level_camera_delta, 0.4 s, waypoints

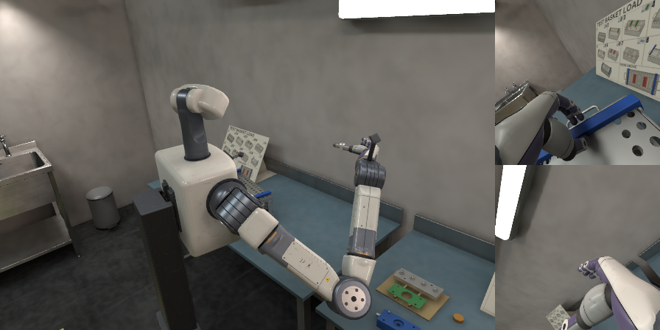R 303 440 1090, -44 -6 90, 89 13 45, 96, tips 15 -12 123, 21 106 124, 4 106 125, -13 107 122, -28 104 102. L -220 862 1834, -4 95 30, 45 28 -84, 26, tips 16 -27 124, 24 -68 126, 6 -68 125, -10 -42 57, -22 -41 51. Base. Camera 1013, -4 41 91, 100 9 0

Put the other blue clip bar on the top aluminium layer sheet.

R501501500500500500500 L500492500500500500508t499506501i500499500m500498500r500501507l500501504 B500499500
